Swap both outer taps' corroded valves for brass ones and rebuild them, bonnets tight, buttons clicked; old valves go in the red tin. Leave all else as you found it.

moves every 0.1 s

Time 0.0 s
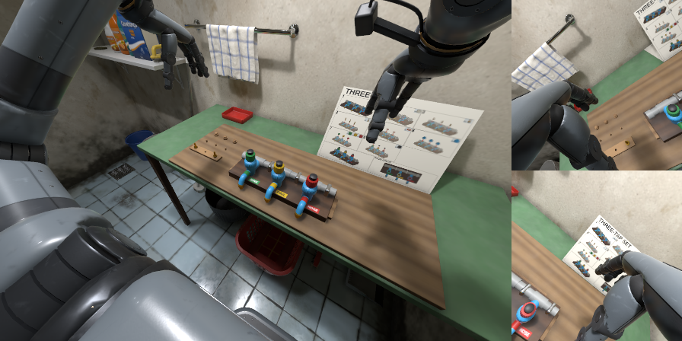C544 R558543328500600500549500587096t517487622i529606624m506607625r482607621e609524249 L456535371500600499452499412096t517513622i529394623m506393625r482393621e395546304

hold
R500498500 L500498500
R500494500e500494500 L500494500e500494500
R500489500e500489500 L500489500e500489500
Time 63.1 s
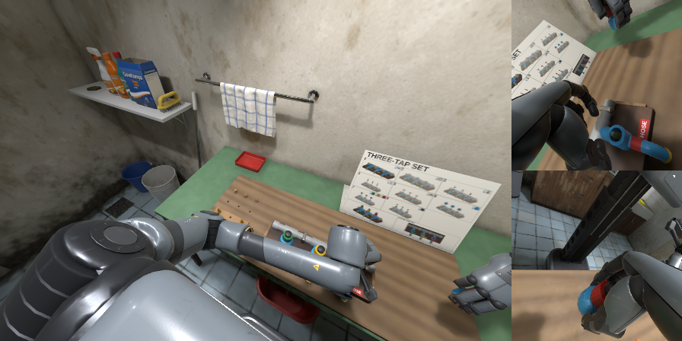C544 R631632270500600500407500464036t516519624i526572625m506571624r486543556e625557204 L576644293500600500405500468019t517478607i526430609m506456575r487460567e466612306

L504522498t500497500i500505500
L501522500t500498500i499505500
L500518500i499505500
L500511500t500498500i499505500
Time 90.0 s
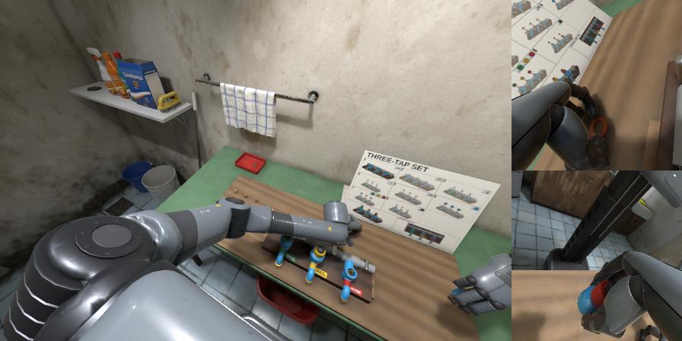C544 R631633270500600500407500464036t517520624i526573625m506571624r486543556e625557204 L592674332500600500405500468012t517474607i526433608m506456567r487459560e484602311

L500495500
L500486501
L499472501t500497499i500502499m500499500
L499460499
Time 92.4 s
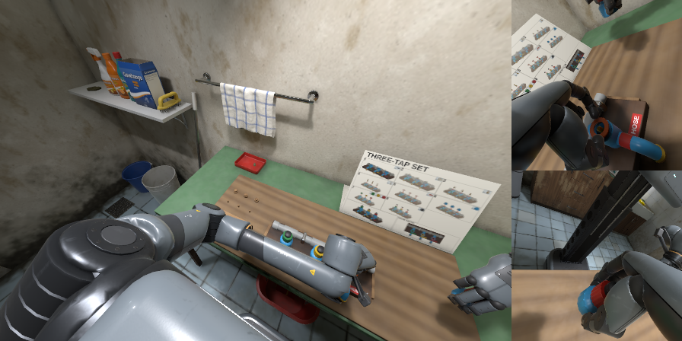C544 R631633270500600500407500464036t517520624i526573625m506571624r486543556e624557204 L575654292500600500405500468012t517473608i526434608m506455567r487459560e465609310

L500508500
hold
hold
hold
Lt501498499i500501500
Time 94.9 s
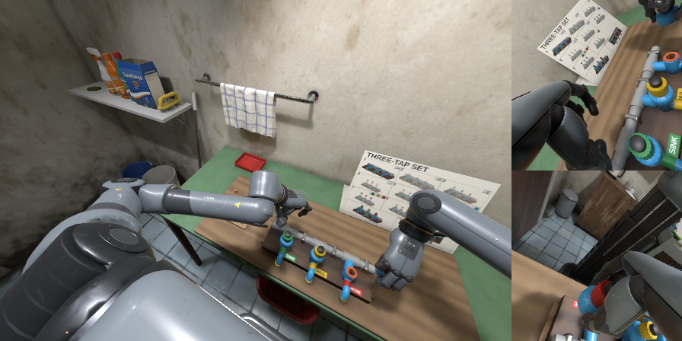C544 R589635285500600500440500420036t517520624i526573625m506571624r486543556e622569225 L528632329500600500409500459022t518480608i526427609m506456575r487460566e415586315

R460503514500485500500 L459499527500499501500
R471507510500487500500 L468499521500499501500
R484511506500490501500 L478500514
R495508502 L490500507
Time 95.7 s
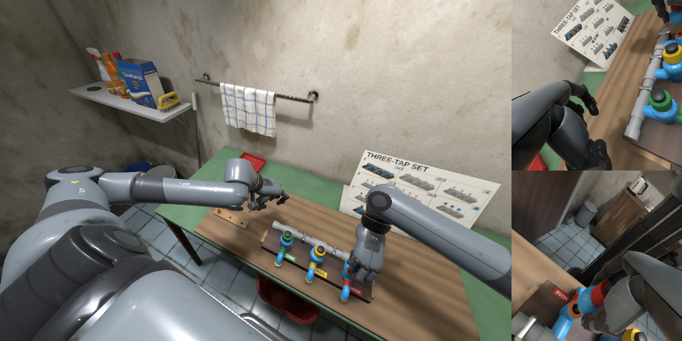C544 R576639290500600500458500409036t517520624i526573625m506571624r486543556e617573236 L513632339500600500410500457022t518480608i526427609m506456575r487460566e403573311

hold
R501502499
R501505499
R501506500
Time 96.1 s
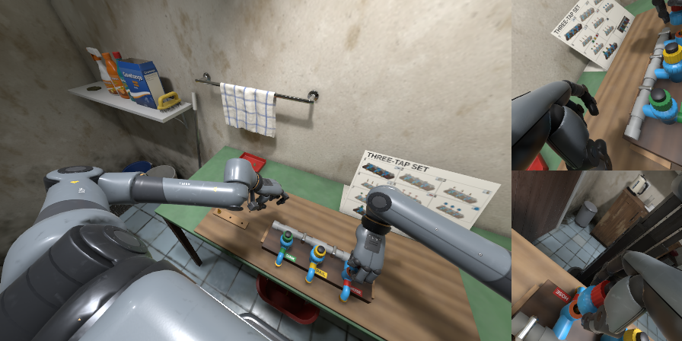C544 R576640290500600500457500410036t517520624i526573625m506571624r486543556e617574236 L513632339500600500410500457022t518480608i526427609m506456575r487460566e403573311

R500505500
R500505500
R500505500
R501505499
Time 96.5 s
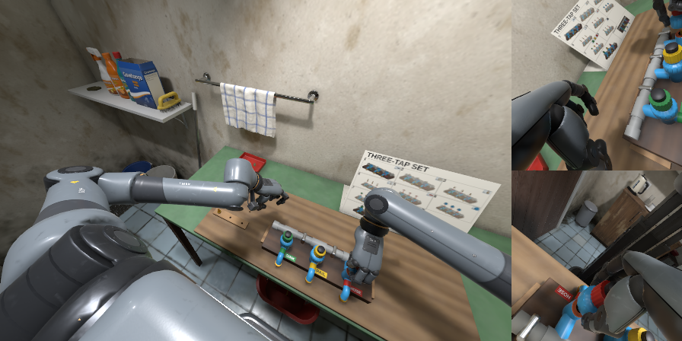C544 R576642290500600500457500409036t517520624i526573625m506571624r486543556e617575236 L513632339500600500410500457022t518480608i526427609m506456575r487460566e403573311

R501505499
R501505500
R500505500
R500505500
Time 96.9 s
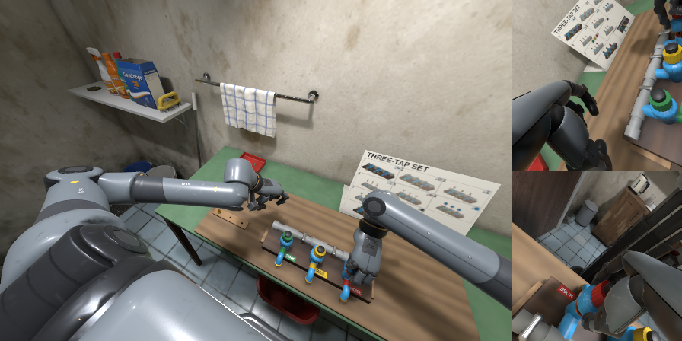C544 R576645290500600500458500409036t517520624i526573625m506571624r486543556e616576236 L513632339500600500410500457022t518480608i526427609m506456575r487460566e403573311

R500505500
R500505499
R501505499
hold
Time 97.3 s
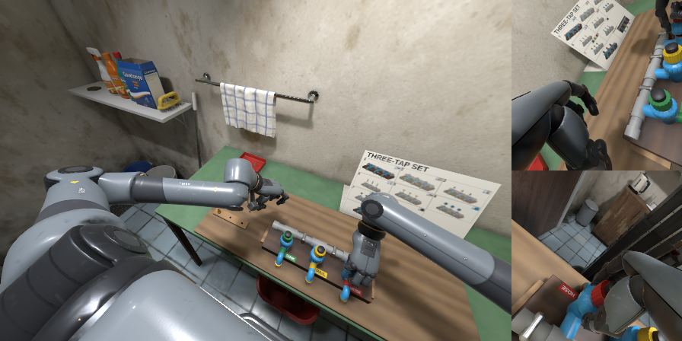C544 R577647290500600500457500410036t517520624i526573625m506571624r486543556e616577236 L513632339500600500410500457022t518480608i526427609m506456575r487460566e403573311

hold
hold
R499500500
R499502500
R500503500
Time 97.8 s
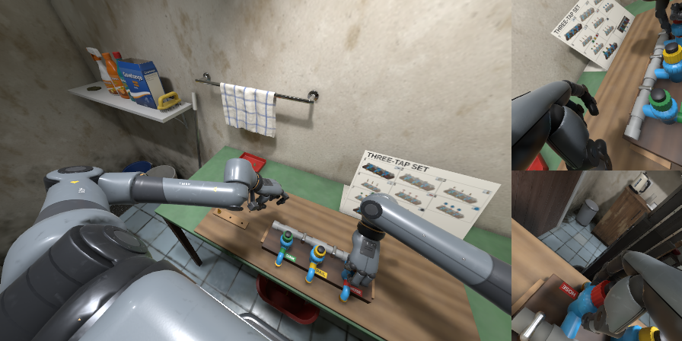C544 R576648290500600500457500410036t517520624i526573625m506571624r486543556e616577236 L513632339500600500410500457022t518480608i526427609m506456575r487460566e403573311

R500503500
R499502500
R499502501
R499502501
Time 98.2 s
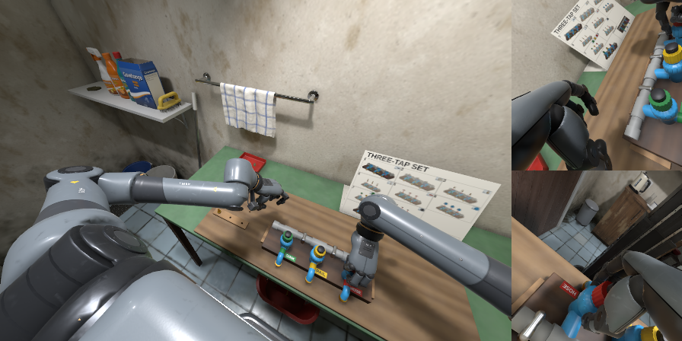C544 R576649290500600500458500409036t517520624i526573625m506571624r486543556e616578236 L513632339500600500410500457022t518480608i526427609m506456575r487460566e403573311

R499503500
hold
R500499500
hold
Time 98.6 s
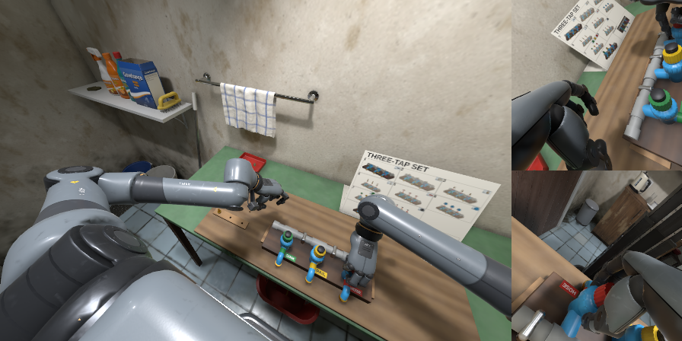C544 R576649290500600500458500409036t517520624i526573625m506571624r486543556e616578237 L513632339500600500410500457022t518480608i526427609m506456575r487460566e403573311

hold
hold
hold
hold
R500501500500508500500
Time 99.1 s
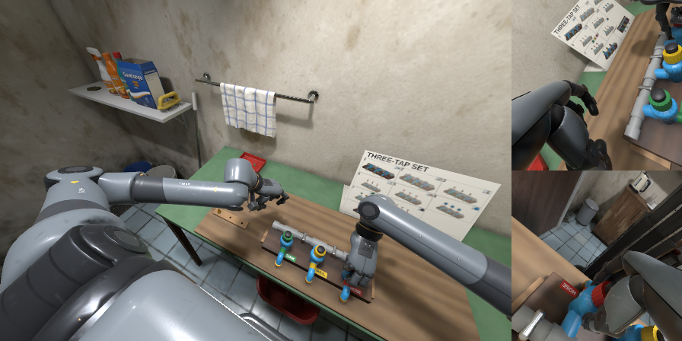C544 R576649290500600500456500410036t517520624i526573625m506571624r486543556e616578237 L513632339500600500410500457022t518480608i526427609m506456575r487460566e403573311

R500502500499517500500
R500501500500528501500
R500500501501537501500i500488497m499492497
R500499501500545500500
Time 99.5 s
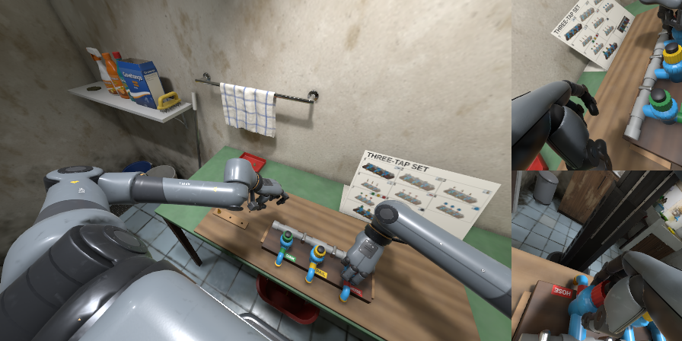C544 R576650290500600500421500439036t517520624i526573625m506571624r486543556e617579230 L513632339500600500410500457022t518480608i526427609m506456575r487460566e403573311

R501499500500550501500e510495463
R501499500500551501500
R501498500500551501500
R501498500501551501500
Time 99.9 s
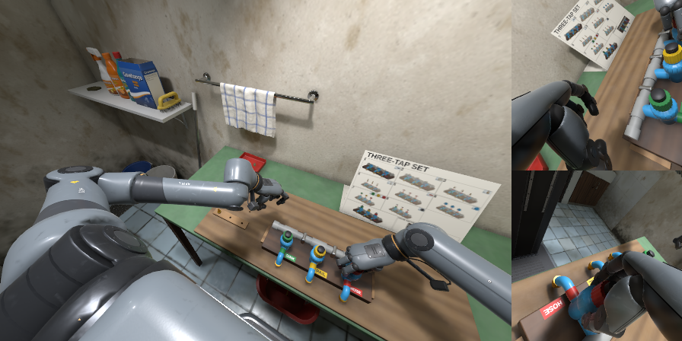C544 R576650290500600499401500512036t517520624i526573624m506571624r486543556e621576212 L513632339500600500410500457022t518480608i526427609m506456575r487460566e403573311

R501499500501550500500
R502499500501548500500
R501499500501545501500e495499464
R501499500501544501500
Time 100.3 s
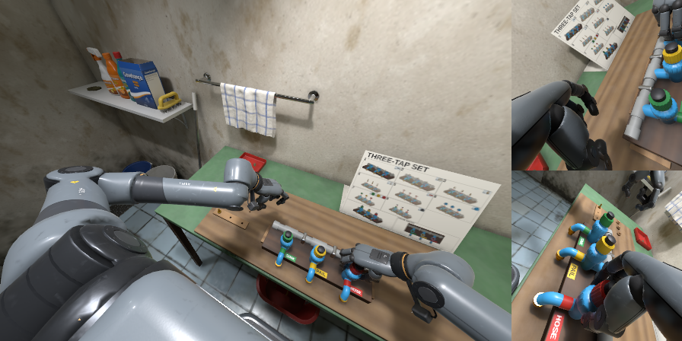C544 R576650290500600499426501568036t517520624i526573624m506571624r486543556e621573196 L513632339500600500410500457022t518480608i526427609m506456575r487460566e404573311

R500499499501544501500e484524467
R499499499501545500500
R499499499501548500500
R499500500501551500500
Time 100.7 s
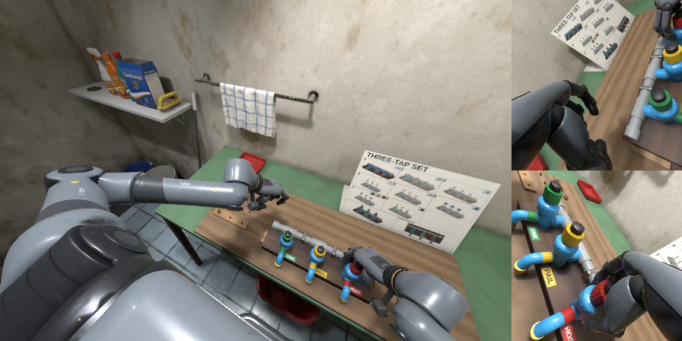C544 R576650290500600499495501600036t517520624i526573624m506571624r486543556e611588184 L513632339500600500410500457022t518480608i526427609m506456575r487460566e403573311

R500500500501552500500
R500500500500552500500
R500500500500551500500
R500500500500551500500e454542528
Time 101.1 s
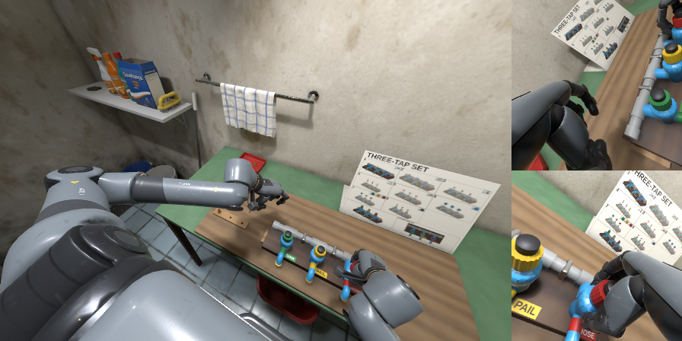C544 R577650290499600500566500575036t517520624i526573624m506571624r486543556e591611185 L513632339500600500410500457022t518480608i526427609m506456575r487460566e404573311

R500501500499551499500
R500500500499547499500
R499500500499538499500
R499500500499526500500e479510524
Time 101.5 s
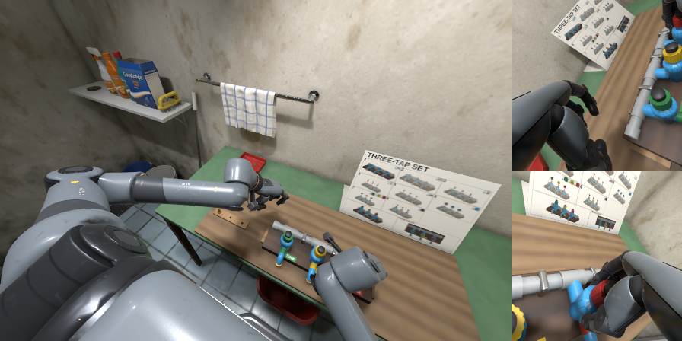C544 R576650290500600500598500521036t517520624i526573624m506571624r486543556e573624198 L513632339500600500410500457022t518480608i526427609m506456575r487460566e404573311

R500500500499512500500
R500500500
hold
hold
R500501500500499499500t501511498i500494499m500496499
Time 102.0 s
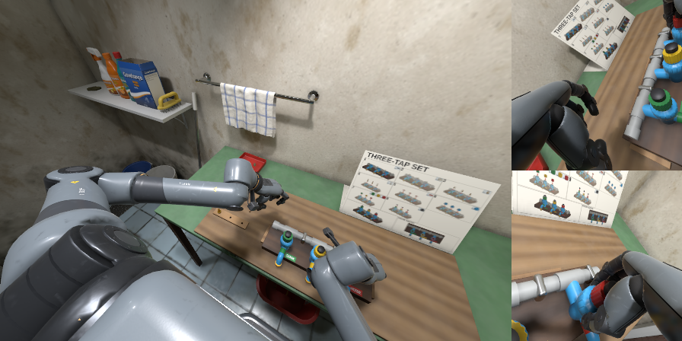C544 R576650290499600500599501515036t516520624i526573624m506571623r486543556e571624201 L513632339500600500410500457022t518480608i526427609m506456575r487460566e403573311

R500501500500497499500t500501500i500499500m500499500
R500500500500493500500t500499500i500501500m500501500
R499500500500486500500t500499500i500502500m500502500
R499500500500474500500t500499500i500502500m500502500
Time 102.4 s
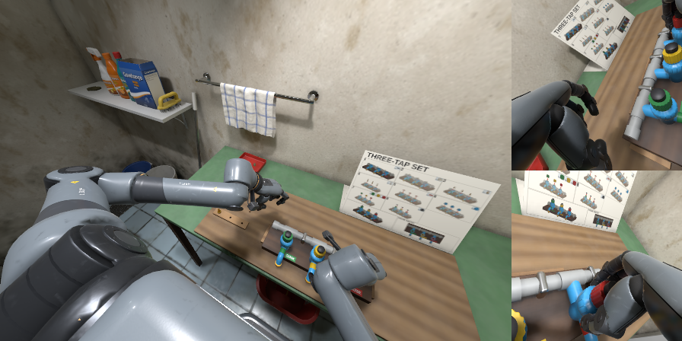C544 R576650290500600500597500526039t517517624i526574624m506572624r486543556e574623199 L513632339500600500410500457022t518480608i526427609m506456575r487460566e403573311

R500500500500463500500t500498500i500502500m500503500
R500500500500454500500t500495500i500504500m500506500r500499503e544471467
R500500500500447500500t500497499m500506500r500498506
R501499500500444500500i500502500r500498508
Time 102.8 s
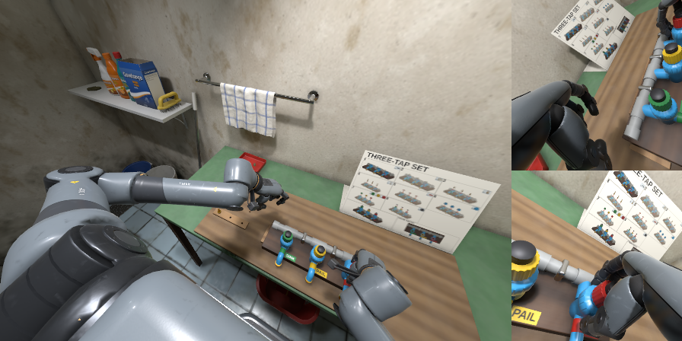C544 R576650290500600499560501580048t517514624i526578624m506578624r487541559e591612186 L513632339500600500410500457022t518480608i526427609m506456575r487460566e403573311

R500499500501444500500m500501501r500499506e551445482
R499498501501444501500t500501500r500500504
R500498501500445501500
R501498501501449501500r500500502
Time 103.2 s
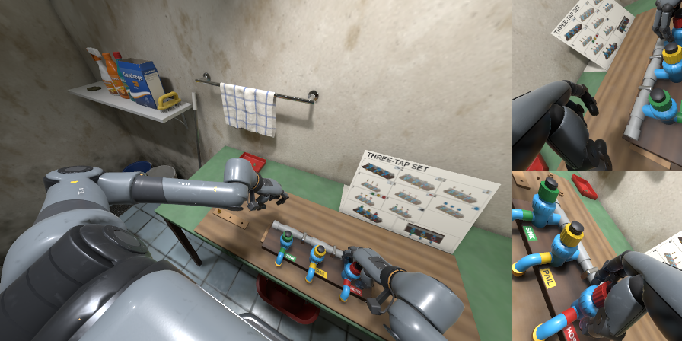C544 R576650290501600499491501600048t517514623i526579624m506579625r487540565e612587185 L513632339500600500410500457022t518480608i526427609m506456575r487460566e403573311

R502498502501454501500
R502498502500456500500
R501498502500457500500e512481533
R500499501499456500500
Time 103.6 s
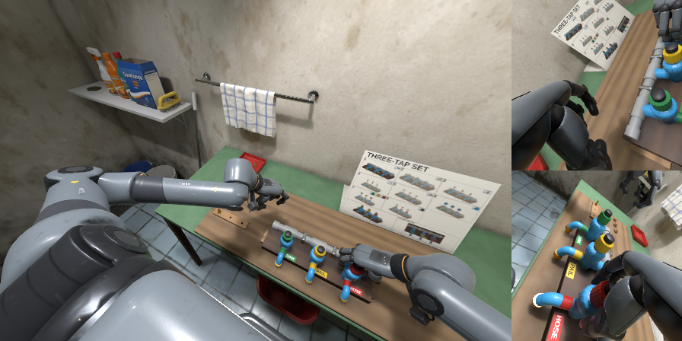C544 R576651290501600500424501565048t517515623i526579624m506579625r487540567e621572197 L513632339500600500410500457022t518480608i526427609m506456575r487460566e403573311

R499499501499450501500
R498499501499446501500
R497498501500444500500
R497499500499443500500
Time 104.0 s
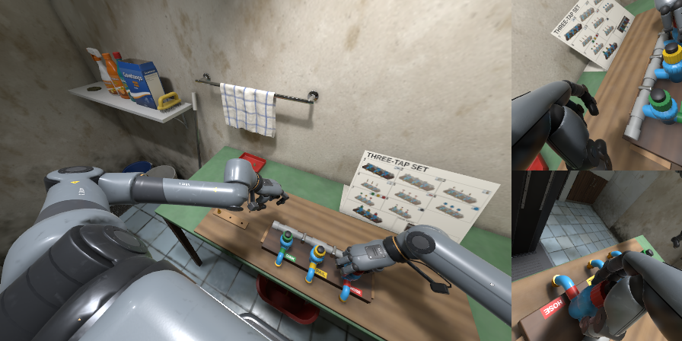C544 R576651290500600501400500493048t517515623i526579624m506579625r487540567e621576214 L513632339500600500410500457022t518480608i526427609m506456575r487460566e403573311

R498499500499444499500
R498500500499445499500
R499500500499447499500e488502541
R499499500499453499500
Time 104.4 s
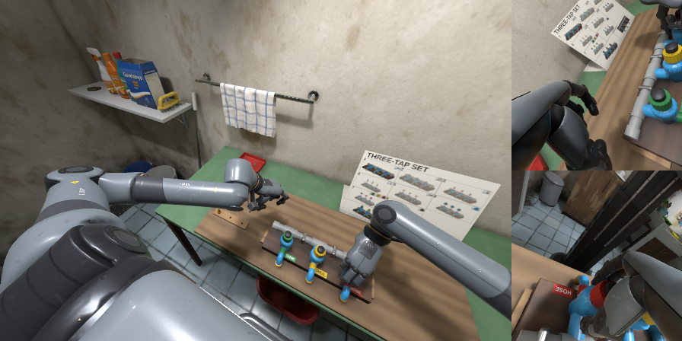C544 R576651290499600501436500423048t517515623i526579624m506579625r487540567e617579232 L513632339500600500410500457022t518480608i526427609m506456575r487460566e403573311

R499499500499472499500
R499500500499490499500
hold
hold
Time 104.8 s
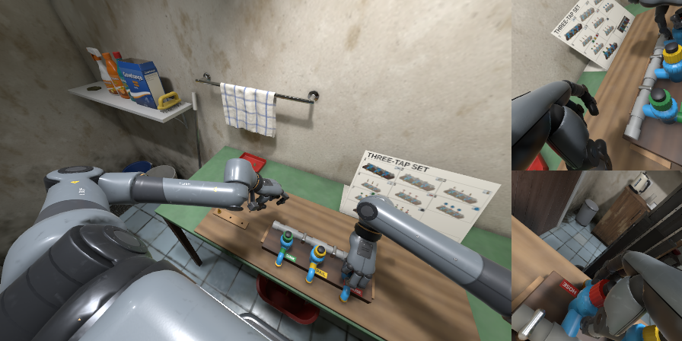C544 R576650290500600500458500409048t517515623i526579624m506579625r487540567e615579237 L513632339500600500410500457022t518480608i526427609m506456575r487460566e403573311

R500499500500501500500t500503500i500497500m500497499
R500499500500502500500t500505500i500495500m500495499
R500500500500504500500m500495500
R500500500500507500500t500504500i500496500m500496500
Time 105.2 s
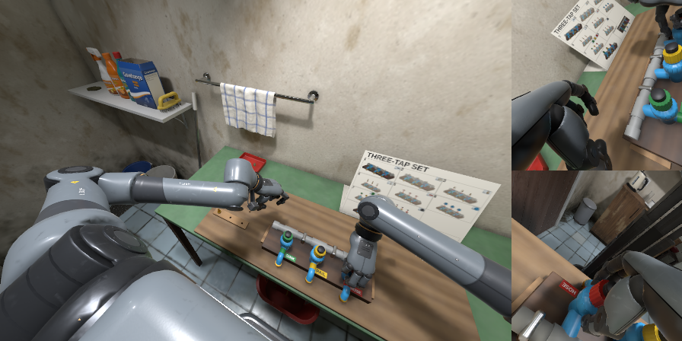C544 R576650290500600500455500411041t517518623i526575625m506575624r487540567e615579236 L513632339500600500410500457022t518480608i526427609m506456575r487460566e403573311

R500500500500513500500i500499500m500500501
R500500500500520500500t501510499i500496499m500497499r500500498
R500500500500531501500t502517497i499492499m500494498r500500497
R501500500500542501500t502518496i499491498m500493497e510497471
